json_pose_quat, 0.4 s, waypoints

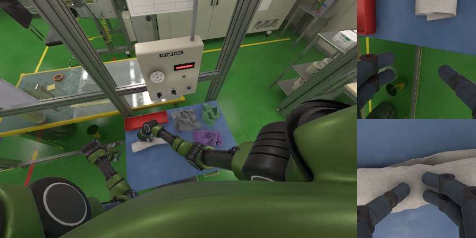R 439 147 858, 0 0 -100, 0 -100 0, 14, tips 0 -16 145, 12 15 146, -12 14 146. L 398 348 912, 47 -14 -87, -88 0 -47, 51, tips 0 35 145, 12 -33 146, -12 -33 146. Base. Camera 94 -14 1773, 45 -11 -88, -23 -97 0
{"right": {"position": [0.439, 0.147, 0.858], "rotation": [0.000, -1.000, 0.002, 0.001], "gripper": 0.014, "thumb": [0.000, -0.016, 0.145], "index": [0.012, 0.015, 0.146], "middle": [-0.012, 0.014, 0.146]}, "left": {"position": [0.398, 0.348, 0.912], "rotation": [0.123, -0.672, 0.697, -0.219], "gripper": 0.051, "thumb": [0.000, 0.035, 0.145], "index": [0.012, -0.033, 0.146], "middle": [-0.012, -0.033, 0.146]}, "base": [0.000, 0.000, 0.000]}

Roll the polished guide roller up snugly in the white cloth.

{"right": {"position": [0.420, 0.147, 0.854], "rotation": [0.001, -1.000, 0.002, 0.001], "gripper": 0.015, "middle": [-0.012, 0.018, 0.149]}, "left": {"gripper": 0.052, "index": [0.012, -0.034, 0.146], "middle": [-0.012, -0.033, 0.147]}}
